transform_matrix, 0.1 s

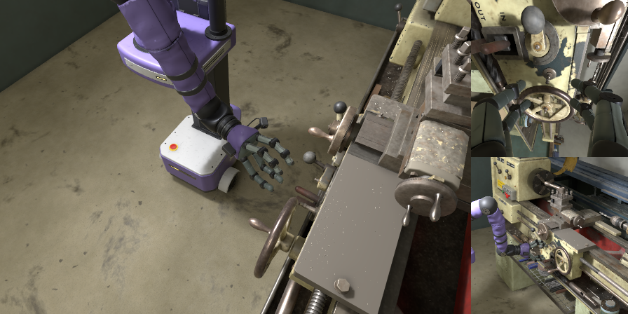R 324 555 895, 28 95 -13, 0 14 99, 72, tips 18 -45 147, 18 43 147, -18 43 147, -18 -41 147. Camera 669 653 1469, -48 -30 -82, -51 86 -1
matrix: -0.959 0.001 0.285 0.324 0.282 0.139 0.949 0.555 -0.038 0.990 -0.134 0.895; gripper: 0.072; thumb: 0.018 -0.045 0.147; index: 0.018 0.043 0.147; middle: -0.018 0.043 0.147; ring: -0.018 -0.041 0.147

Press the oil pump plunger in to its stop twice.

matrix: -0.963 0.000 0.268 0.321 0.268 0.041 0.963 0.566 -0.011 0.999 -0.040 0.886; gripper: 0.064; thumb: 0.018 -0.041 0.147; index: 0.018 0.038 0.147; middle: -0.018 0.038 0.147; ring: -0.018 -0.036 0.147
